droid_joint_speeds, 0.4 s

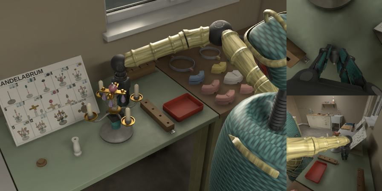R joints 102 29 66 87 -78 -73 -56, 836 -101 29, -1 -1 -100, 94 33 -1, 27. Torso joints 520. Camera -168 734 1062, 57 -56 -61, -71 -71 -1

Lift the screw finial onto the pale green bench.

[-0.02, -0.01, -0.02, -0.01, -0.01, 0.03, 0.00, 0.81, 0.000]
